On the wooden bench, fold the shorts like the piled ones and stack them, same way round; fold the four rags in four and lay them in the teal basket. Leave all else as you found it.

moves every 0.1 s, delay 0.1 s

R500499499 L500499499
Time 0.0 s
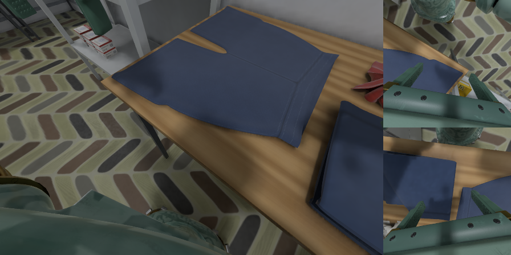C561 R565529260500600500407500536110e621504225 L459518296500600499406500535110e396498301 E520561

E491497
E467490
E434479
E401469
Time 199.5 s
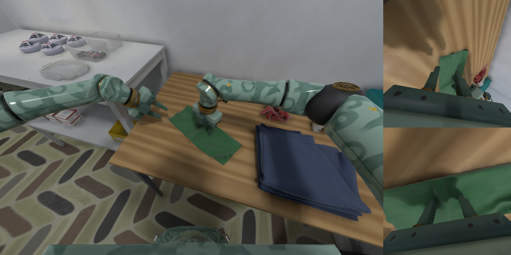C552 R512615337500600500570500428051e576548303 L467600349560576526566435539035e385546284 E500552

hold
hold
hold
R500501499500500500492
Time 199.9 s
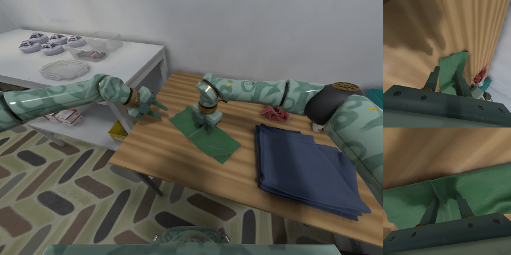C552 R512615337500600500570500428043e576548303 L467600349560576526566435539035e385546284 E500552

hold
hold
hold
R500501500500500500493
hold
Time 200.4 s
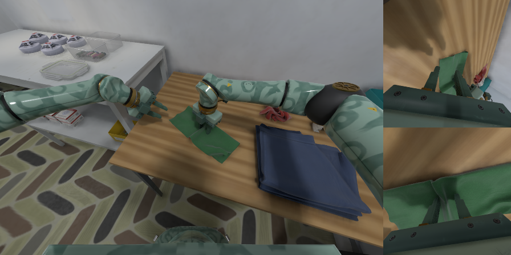C552 R512615337500600500570500428028e576548303 L467600349560576526566435539035e385546284 E500552

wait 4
R500501499501500500490
hold
hold
R501501500
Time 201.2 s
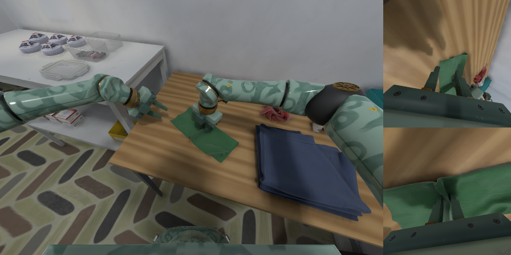C552 R512615337500600500570501428018e576548303 L467600349560576526566435539035e385546284 E500552

R501501500499500500491
hold
hold
hold
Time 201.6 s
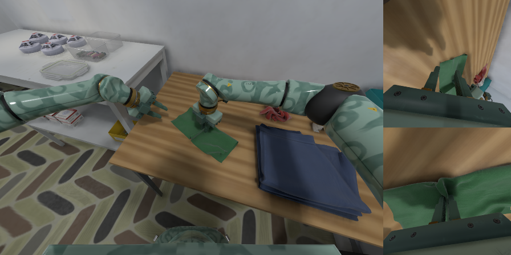C552 R512615337500600500570500428009e576548303 L467600349560576526566435539035e385546284 E500552

R500501499501500500495
hold
hold
hold
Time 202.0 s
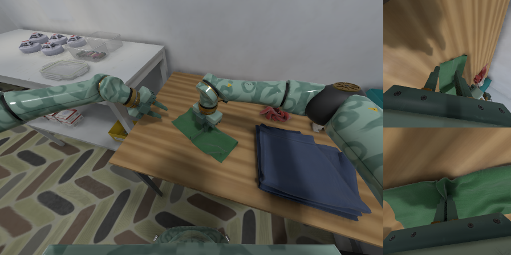C552 R512615337499600501570501428003e576548303 L467600349560576526566435539035e385546284 E500552

hold
R500501499499500500490
hold
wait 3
R500498499
